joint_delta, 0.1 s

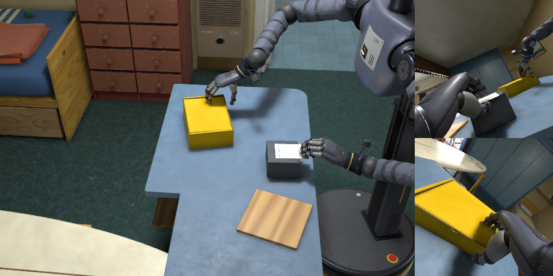R joints 61 47 -82 103 21 -60 74, 605 -195 76, 19 0 -98, 98 -2 19, 76, tips 15 2 125, 21 92 125, 4 94 125, -13 92 122, -27 94 108. L joints 3 63 -74 118 -106 -58 147, 361 154 80, 73 -50 -47, -49 10 -87, 16, tips 15 -33 123, 21 -63 125, 4 -65 125, -13 -65 122, -27 -67 109. Torso joints 751. Base. Camera 879 1428 1236, -10 -77 -63, -99 15 -2

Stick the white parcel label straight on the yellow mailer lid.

R500498498495511502495485t500500499i501500500m500491500r500501500l500500500 L503499502499504504500504t500504501i500500501m500500501r500500500l500500500 B500500500
